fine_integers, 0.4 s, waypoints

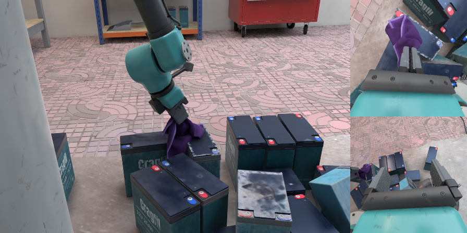R 625 -359 526, 84 34 -43, 40 -92 5, 94. L 614 135 242, 41 -24 -88, -48 -88 1, 5. Camera -81 -256 622, 78 46 -43, 49 -87 -3
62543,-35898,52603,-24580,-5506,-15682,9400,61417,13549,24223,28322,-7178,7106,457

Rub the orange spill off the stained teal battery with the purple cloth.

62539,-35903,52600,-24577,-5504,-15684,9400,61252,13469,22197,28390,-6967,7388,0
